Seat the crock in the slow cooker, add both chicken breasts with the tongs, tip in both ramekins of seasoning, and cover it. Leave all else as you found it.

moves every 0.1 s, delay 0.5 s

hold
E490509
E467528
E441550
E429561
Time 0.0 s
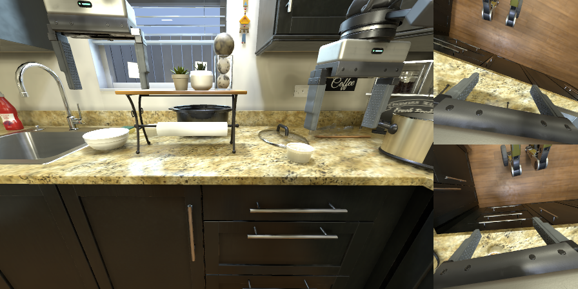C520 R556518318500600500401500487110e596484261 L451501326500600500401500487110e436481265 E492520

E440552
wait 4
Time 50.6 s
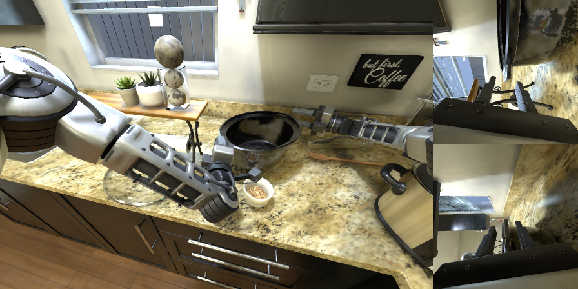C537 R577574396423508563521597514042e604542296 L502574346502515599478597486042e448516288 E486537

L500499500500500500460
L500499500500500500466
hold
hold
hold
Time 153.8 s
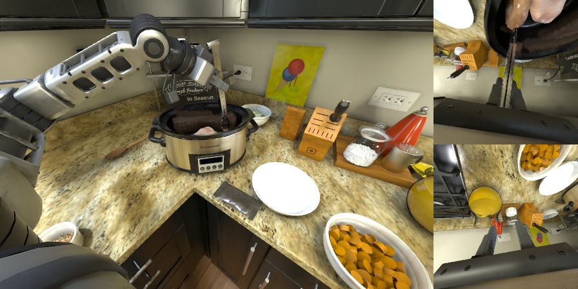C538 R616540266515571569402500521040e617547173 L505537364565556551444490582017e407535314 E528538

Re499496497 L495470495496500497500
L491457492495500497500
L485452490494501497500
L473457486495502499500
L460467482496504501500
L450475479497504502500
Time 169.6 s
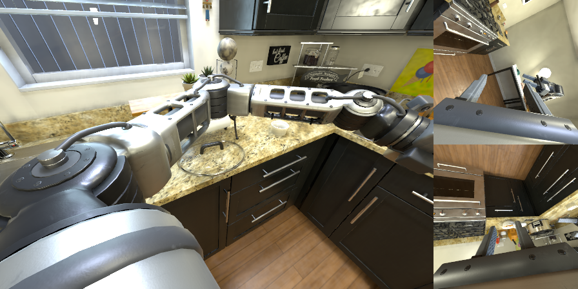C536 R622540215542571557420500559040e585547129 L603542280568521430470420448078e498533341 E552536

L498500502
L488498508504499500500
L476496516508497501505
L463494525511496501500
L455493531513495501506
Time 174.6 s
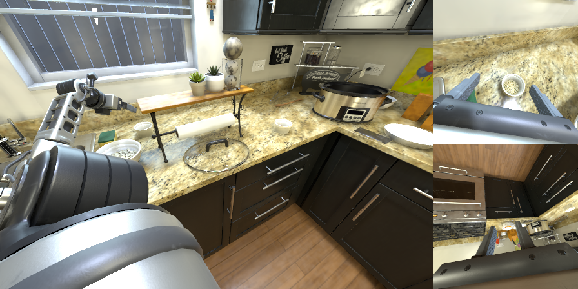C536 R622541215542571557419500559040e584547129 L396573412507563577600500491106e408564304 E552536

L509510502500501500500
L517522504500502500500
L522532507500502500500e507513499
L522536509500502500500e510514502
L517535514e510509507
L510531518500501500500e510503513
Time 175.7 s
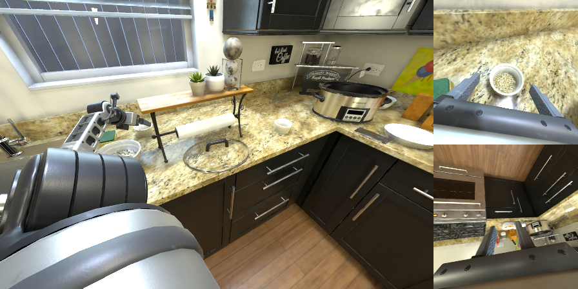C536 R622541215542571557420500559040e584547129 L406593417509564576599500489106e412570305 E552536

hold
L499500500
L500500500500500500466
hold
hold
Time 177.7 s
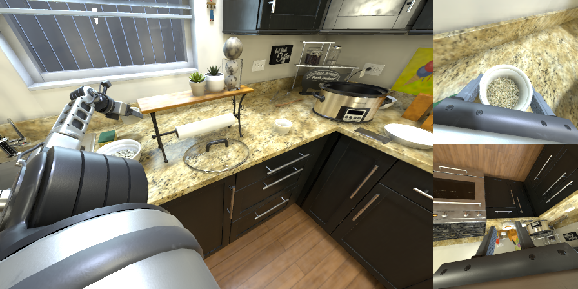C536 R622541215542571557420500559040e584547129 L402578416523564573595500470086e409561309 E552536

L529456469500511500500
L540465468500514500500
L549477469500517500500e502503502
L555487470500519499500e500504498
L559493471500521499500e497502493
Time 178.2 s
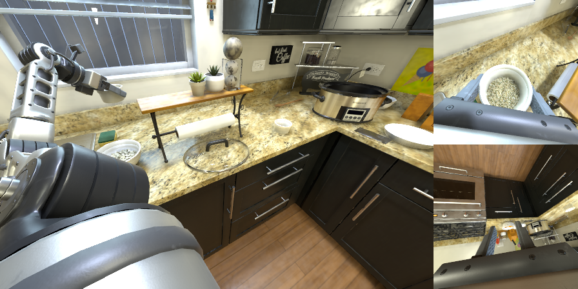C536 R622541215542571557420500559040e584547129 L401547402529564571592500462086e405553307 E552536

L560497470499521499500e499502497
L560498470499521499500e503504503
L560498471500521499500e504503506
L560498472500521500500e504501507
L560499472500520500500e505498510
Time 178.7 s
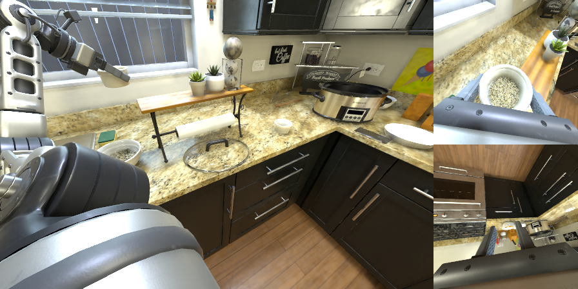C536 R622541215542571557420500559040e584547129 L423531386546564561579501439086e404551307 E552536

L560499473500518499500e505496510
L560500474499516499500e507493514
L561501476499514499500e508491516
L561502479500512499500e509489517
L561503481500509499500e511485519
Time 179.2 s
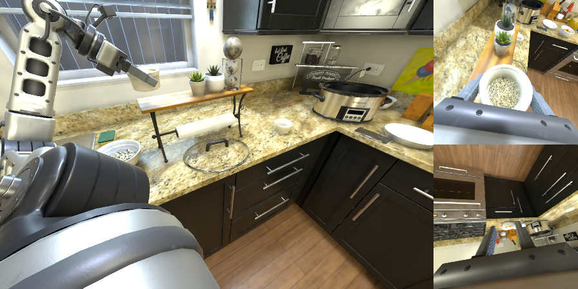C536 R622541215542571557419500559040e584547129 L455530370566565539551501414086e405552308 E552536

L561504483500507499500
L561505485500505499500
L561506487500503499500
L562507488500502499500
L562507489
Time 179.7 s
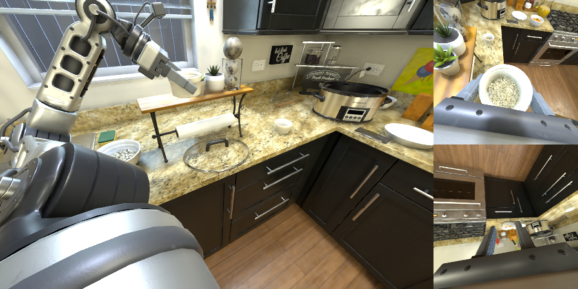C536 R622541215542571557420500559040e584547129 L487530357574565519525501403086e409548315 E552536

L562507489500501499500
L562506489500501499500
L562506489500501499500
L561507490500501500500e550476520
L561507490500501500500e552478516
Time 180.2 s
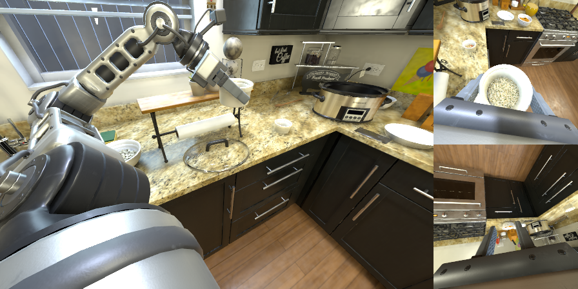C536 R622541215542571557420500559040e584547129 L519534349575565513516501401086e418536328 E552536

L561505490500501499500e555479511
L560507489500501499500
L557505490500501499500
L546504492
L532502495
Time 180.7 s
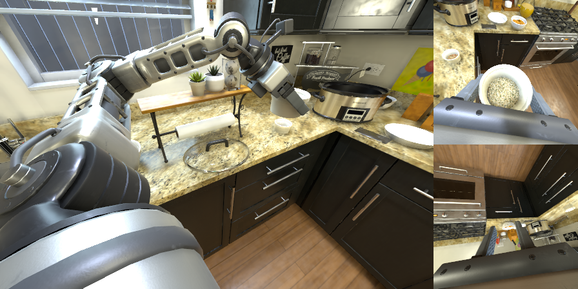C536 R622541215542571557420500559040e584547129 L552538342575565510513500401086e442523341 E552536

L516501498501500499500
hold
L500499501
hold
hold
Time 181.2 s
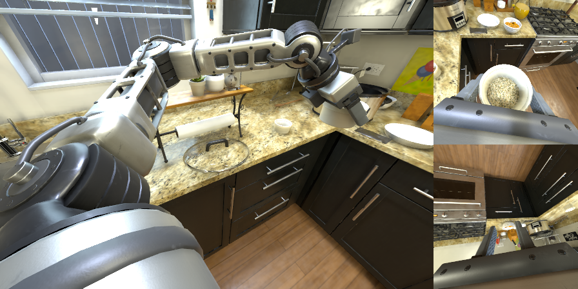C536 R622541215542571557420500559040e584547129 L582541337575565508511500401086e470516344 E552536

hold
B501500500
B506500498
B513500496
B521500495
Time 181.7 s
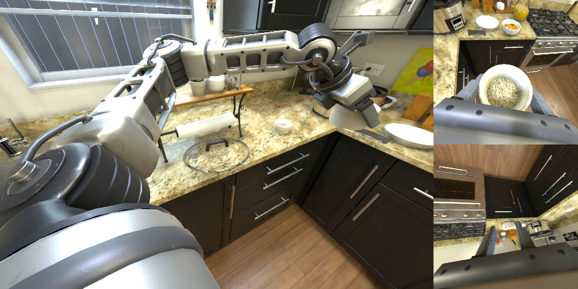C536 R622541215542571557419500559040e584547129 L586542336576564509511500401086e474516344 E552536

B528500493
B535500491
B541499489
B547499488
B552499487
B556500486
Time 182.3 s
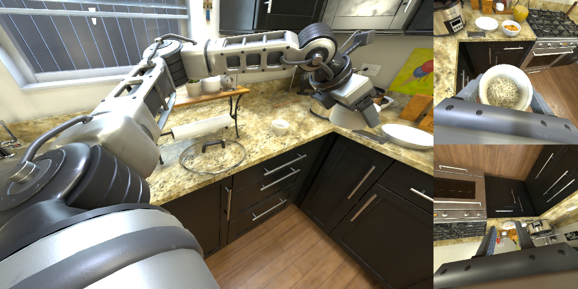C536 R622540215542571557420500559040e584547129 L586541336576564509511501401086e474516344 E552536

B560500484
B564499483
B568498483
B570499482
B571499481
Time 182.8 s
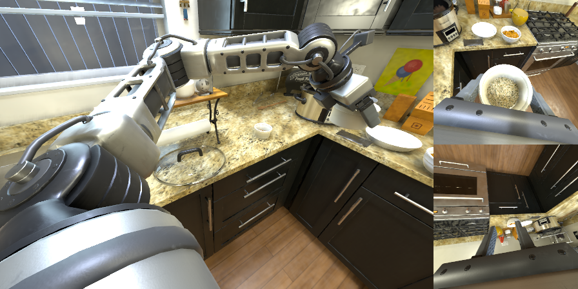C536 R622541215542571557420500559040e584547129 L586542336576564509511501401086e474516344 E552536

B572499481
B573499482
B572499482
B571498482
B569498482
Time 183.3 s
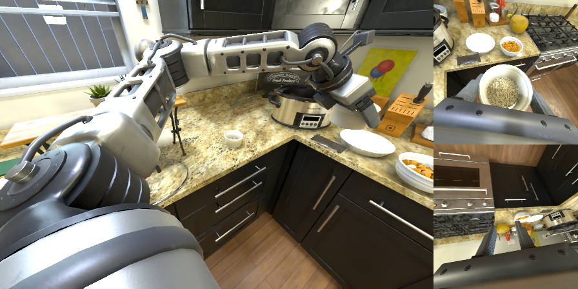C536 R622541215542571557420500559040e584547129 L586542336576564509511501401086e474516344 E552536

B566499482
B563499483
B559499485
B554500486
B549500487
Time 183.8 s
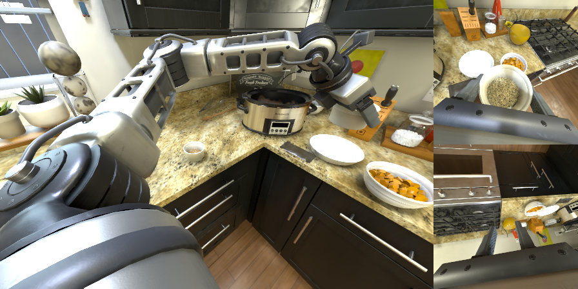C536 R622541215542571557419500559040e584547129 L586542336576564509511500401086e474515344 E552536

B544500489
B538499491
B532499492
B525500493
B518500495
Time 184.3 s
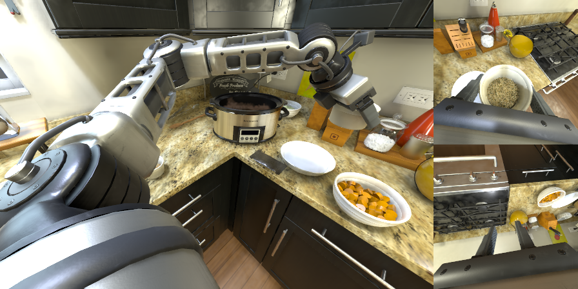C536 R622541215542571557419500559040e584547129 L586542336576565509511500401086e473515344 E552536

B510500497
hold
hold
hold
hold
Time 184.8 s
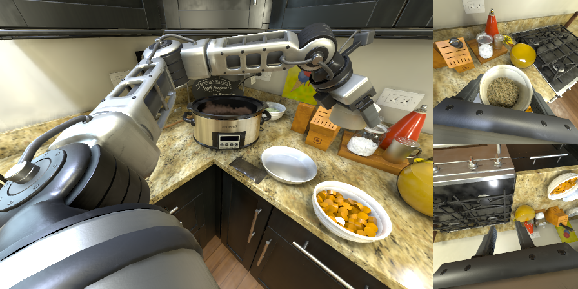C536 R622541215542571557419500559040e584547129 L586542336576565509511500401086e473515344 E552536

hold
hold
L498500502
L490502511499498498500
L480504522498497496500
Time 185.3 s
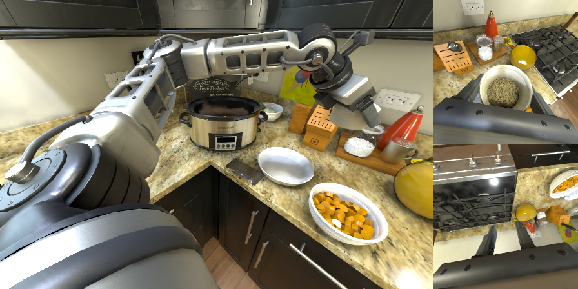C536 R622540215542571557419500559040e585547129 L586542336576564509511501401086e474516344 E552536

L469506534496496494500
L463508542495494494500
L461509545495494493500
L460509545496494493500
L460508546496493493500
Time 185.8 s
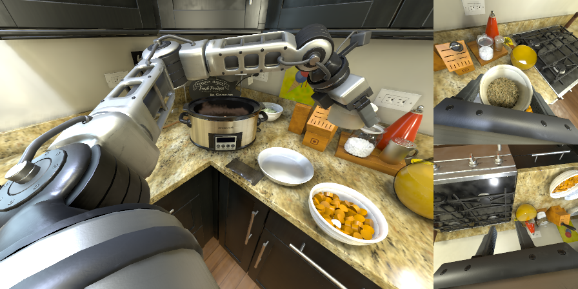C536 R622541215542571557419500559040e584547129 L584542338576564509512500401086e471516344 E552536

L460508545495493493500
L461506545492492492500
L462503545488490490500
L465498543482487489500
L468493540477484487500
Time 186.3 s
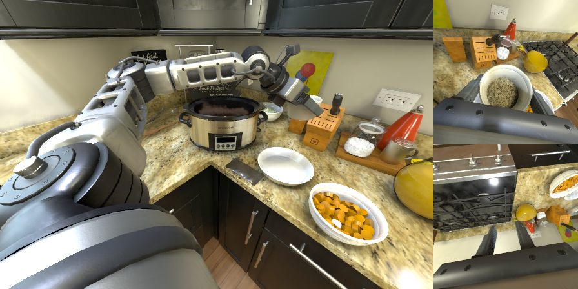C536 R622541215542571557419500559040e584547129 L565546360583555512521490403086e449527344 E552536

L471491537474483486500
L473491534472484486500
L478493527471485487500
L482494520471486487500
L485494516471487486500
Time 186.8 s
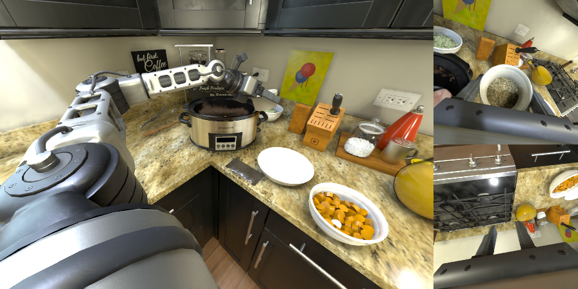C536 R622541215542571557419500559040e584547129 L545549384588544518534466412086e434532338 E552536

L486495515470488486500
L487496514470489487500
L488496512471489488500
L489496510471490488500
L490496509471491488500
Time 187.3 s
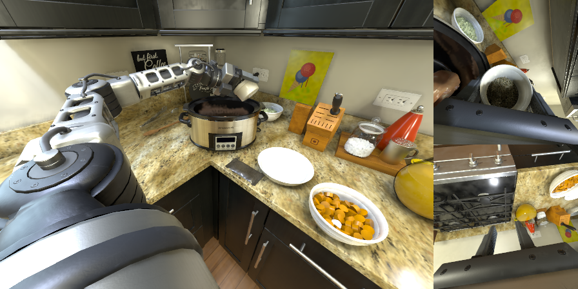C536 R622541215542571557419500559040e584547129 L531545401591532525540421455086e430533336 E552536

L491496508471492488500
L491496507472492489500
L492497505474493490500
L493498503476494490500
L494498501476494490500
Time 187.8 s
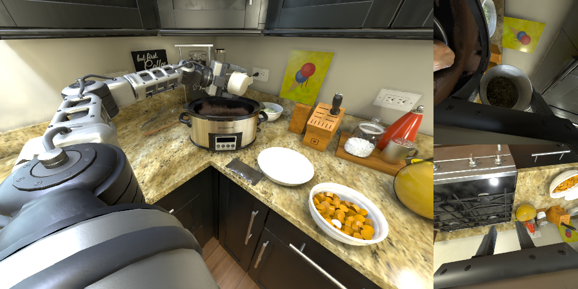C536 R622541215542571557419500559040e584547129 L524542408593525528522403512086e429533335 E552536

L494499501476494491500
L494498501476495491500
L494498501476495491500
L494498501477495491500
L495499501479495492500
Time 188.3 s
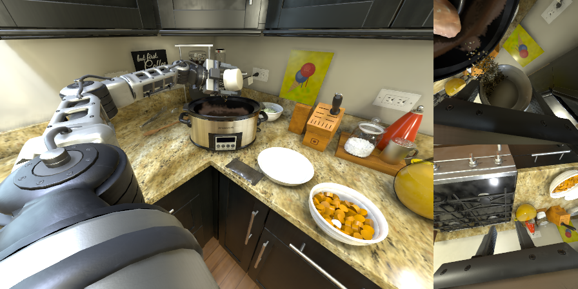C536 R622541215542571557419500559040e584547129 L520541411593520530498420560086e428533335 E552536

L496499501484496494500
L498499500489497495500
L499499500494499497500
hold
L500500500500500500500
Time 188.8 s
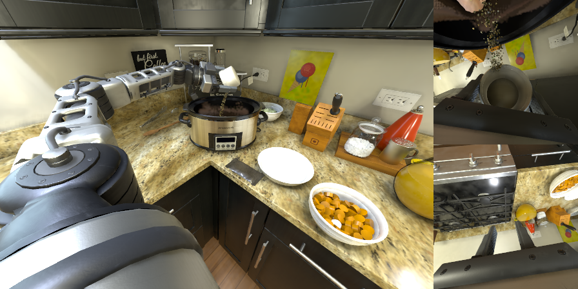C536 R622541215542571557419500559040e584547129 L516540412593518531480456587086e426533334 E552536

hold
hold
hold
hold
L500499500
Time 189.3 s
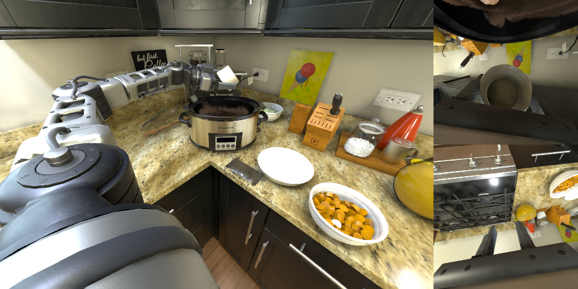C536 R622541215542571557419500559040e584547129 L515540412593517531473475593086e426533333 E552536

hold
hold
hold
hold
hold
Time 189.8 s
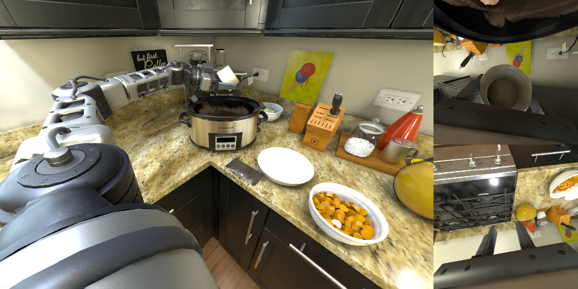C536 R622541215542571557419500559040e584547129 L515540412593517532473474593086e426533333 E552536

hold
hold
hold
hold
hold
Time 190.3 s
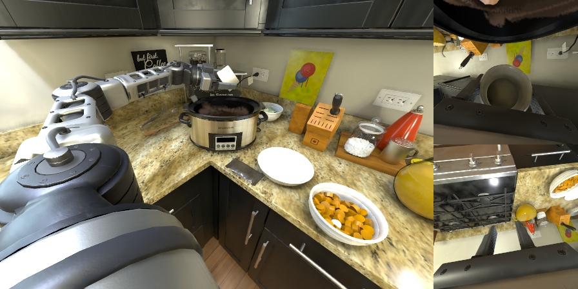C536 R622541215542571557419500559040e584547129 L515540412593517532473474593086e426533333 E552536

hold
hold
hold
hold
hold
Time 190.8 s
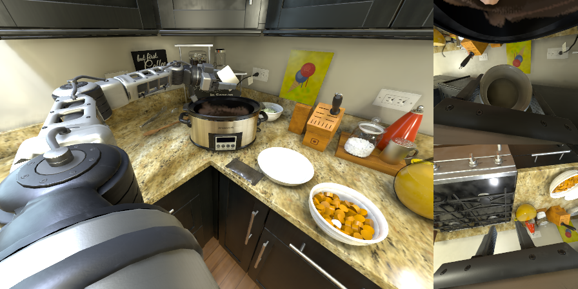C536 R622541215542571557419500559040e584547129 L515540412593517532473474593086e426533333 E552536

hold
hold
hold
hold
hold
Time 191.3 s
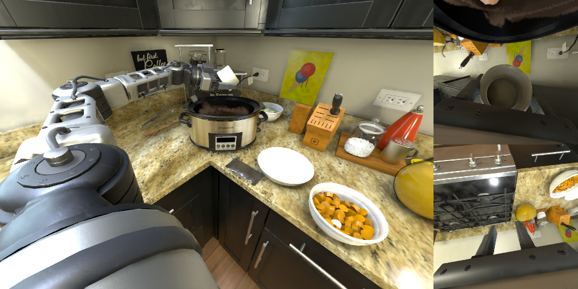C536 R622541215542571557419500559040e584547129 L515540412593517532473474593086e426533333 E552536

hold
L501500499505501502500
L503500499511502504500
L505501499518504507500
L506501498524506509500
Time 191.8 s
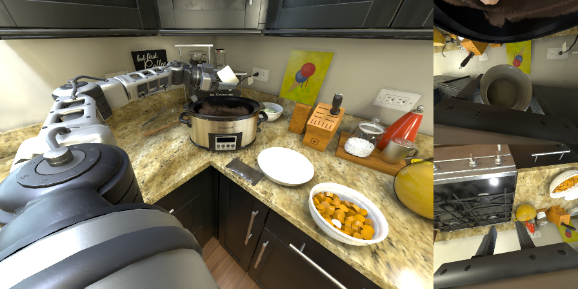C536 R622541215542571557419500559040e584547129 L515540412593517532473474593086e426533333 E552536

L507501498529507511500
L508502498533507513500
L509502498535508514500
L510502496536509514500
L510503493536509514500
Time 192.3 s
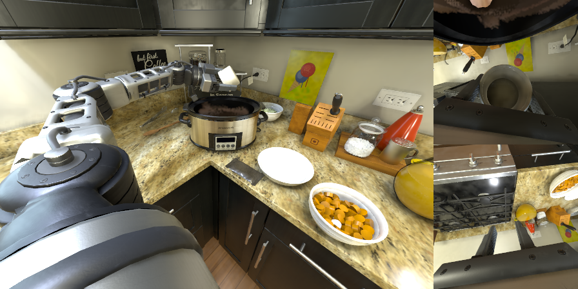C536 R622541215542571557419500559040e584547129 L516540412593518531478459588086e426533334 E552536

L511504491535510514500
L512503489535511514500
L514504486535512514500
L517504480534513514500
L521504475533515514500
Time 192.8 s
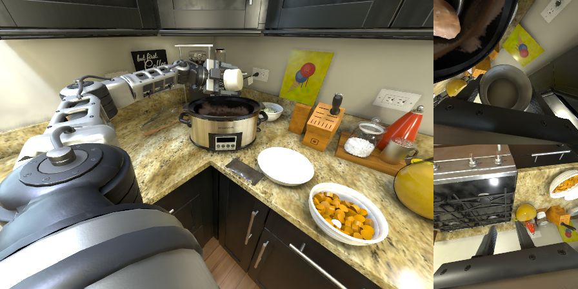C536 R622541215542571557419500559040e584547129 L521541410593522530505413549086e428534335 E552536

L524503472533516514500
L524504471532517514500
L524504471532517515500
L524504471532516515500
L525503469531516514500
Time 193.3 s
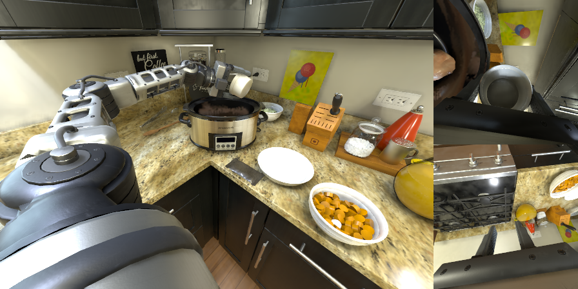C536 R622541215542571557419500559040e584547129 L528543403592528526533407482086e429534336 E552536

Re500499500 L528502467529516513500e513495507
L533500462522514512500
L537497457514511510500
L539496455509508509500
L540494455506507507500
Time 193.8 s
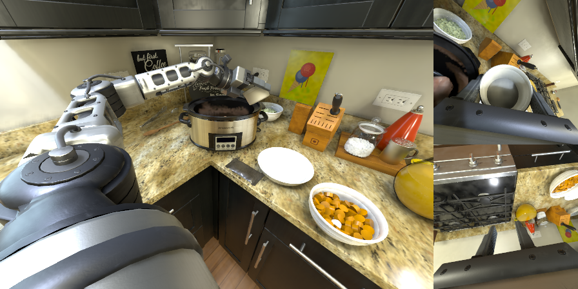C536 R622541215542571557420500559040e584547129 L541546388590540518539448424086e433534338 E552536

L540493455504506507500
L540493454504506507500e544488508
L539494455505506507500e545486505
L536495458504506506500e545485501
L529496467503505505500e538487498
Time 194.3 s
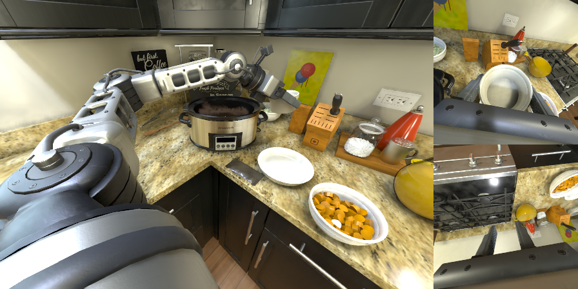C536 R622541215542571557420500559040e584547129 L559546367584552514524487404086e444531343 E552536

L520496477502504503500
L510498488501502501500
hold
hold
hold
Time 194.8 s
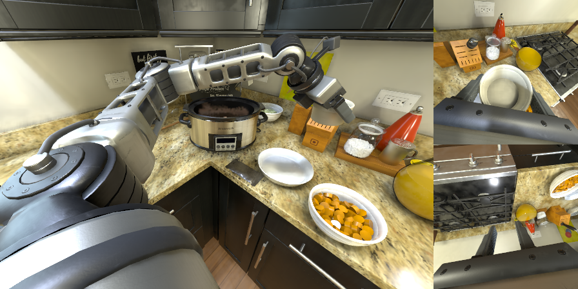C536 R622541215542571557420500559040e584547129 L580543343578562510514498401086e468525346 E552536

hold
B496500501
B490500503
B482500505
L498498499 B475500507
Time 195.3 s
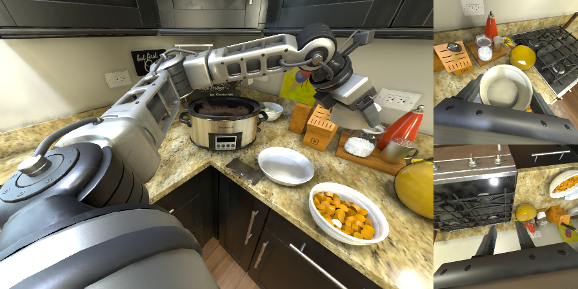C536 R622540215542571557420500559040e584546129 L586541336576564509511500401086e475522345 E552536

B468500509
B461500510
B455499512
B450499514
B445499515
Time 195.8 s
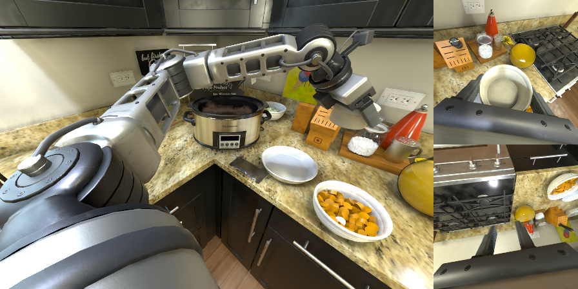C536 R622540215542571557419500559040e585546129 L586542336576564508511500401086e476522346 E552536

B440499516
B436499517
B433499518
B431499519
B429499520
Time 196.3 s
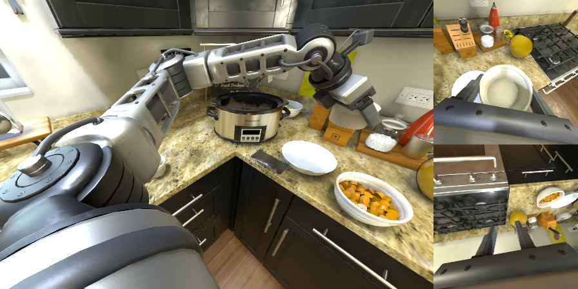C536 R622540215542571557419500559040e586546130 L586541336577564508511500401086e478522347 E552536

R500500500 B428499520
B428499519
L500500500500499501500 B429498519
L500500500 B430498519
B432499519
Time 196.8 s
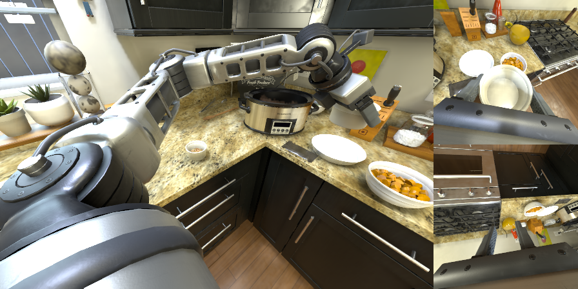C536 R622540215542571557419500559040e587546130 L586541336577564508511500401086e479522348 E552536

B434499518
B438499517
B442499516
B447500514
L501500500 B452500513
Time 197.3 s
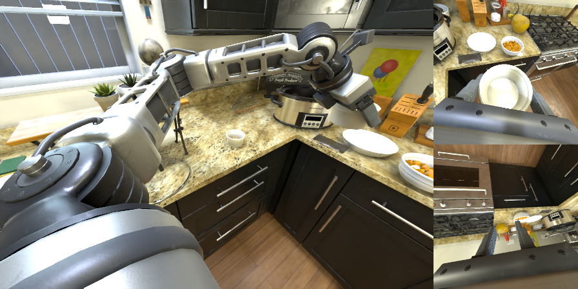C536 R622540215542571557420500559040e587546130 L586541336576564509512500401086e479522348 E552536

R500500500 B458499512
B465499510
B472500508
L501501501500501500500 B478500506
B485500504
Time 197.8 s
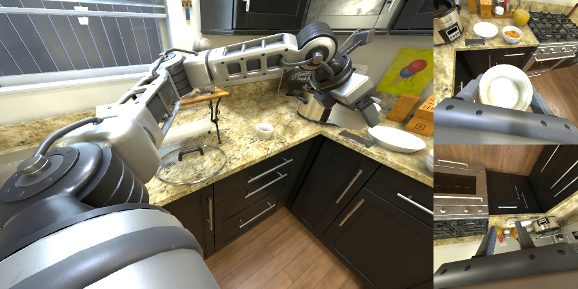C536 R622540215542571557420500559040e586546130 L586541336576564509512500401086e478522347 E552536

B492500502
hold
hold
hold
hold
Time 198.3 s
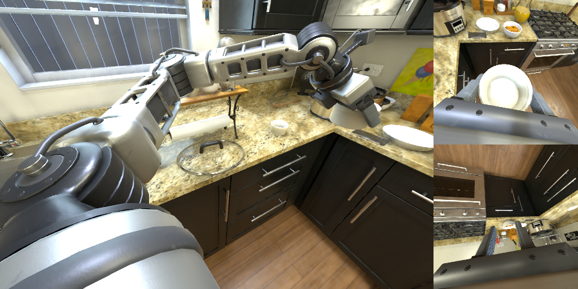C536 R622540215542571557420500559040e585546129 L586541336576564509511500401086e476522346 E552536

L497499500
L485498502
L471496505500499500500
L456494507
L446493508500499500500
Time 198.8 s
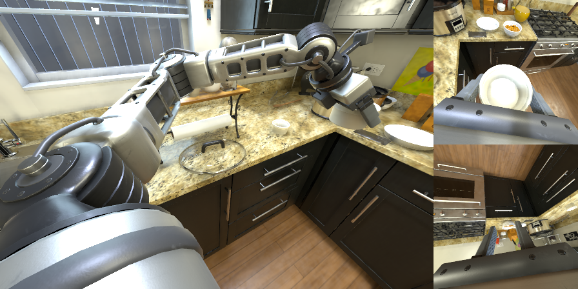C536 R622540215542571557419500559040e584546129 L586541336576564509511500401086e475522345 E552536

L441493509
L440493509500499500500
L441493509
L441492509499499501500
L441493509499498501500
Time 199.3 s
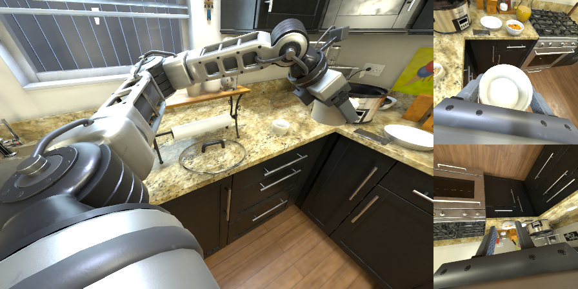C536 R622540215542571557419500559040e584546129 L571540339576564510512501401086e464523346 E552536

L440493509
L440492510500499500500
L441492510500499500500e463518467
L441493509500499500500e470520469
L441493510500498500500
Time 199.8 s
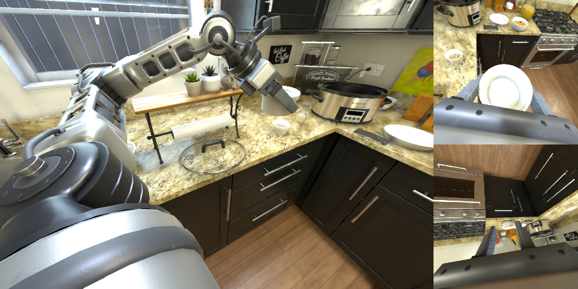C536 R622540215542571557419500559040e584546129 L539536344576564511514500401086e434529338 E552536

L440494512500497501500
L440494514500496501500
L441495516500493500500
L441496518500491500500e489513478
L441497520500489500500e493511483
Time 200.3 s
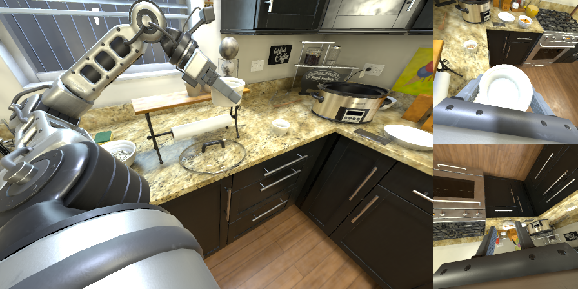C536 R622540215542571557419500559040e584546129 L507532349576564513517500401086e412538322 E552536

L442498522499487500500e494508485
L442499525500485501500e494504486
L442500527500483501500e495500489
L443501528500481500500e495499489
L443502529500480500500e496498491
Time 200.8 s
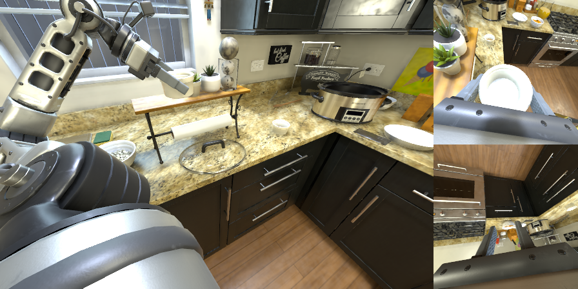C536 R622540215542571557419500559040e584546129 L476529357574564522529500404086e403545307 E552536

L442502529500480500500e497496494
L442502529500480500500e498494498
L442502530500480501500
L443503530500480501500
L446510531500480500500
